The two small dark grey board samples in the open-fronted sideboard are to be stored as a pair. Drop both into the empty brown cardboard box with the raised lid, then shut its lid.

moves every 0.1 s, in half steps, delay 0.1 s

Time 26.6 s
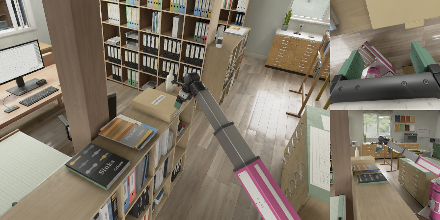C534 R534689550477597512548500588094e558652524

hold
hold
hold
hold
hold
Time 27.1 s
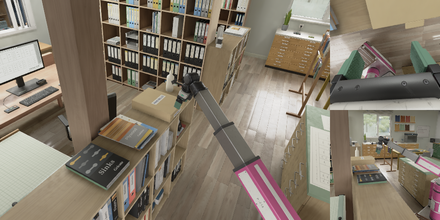C534 R534689550477597512548500588094e558652524

done
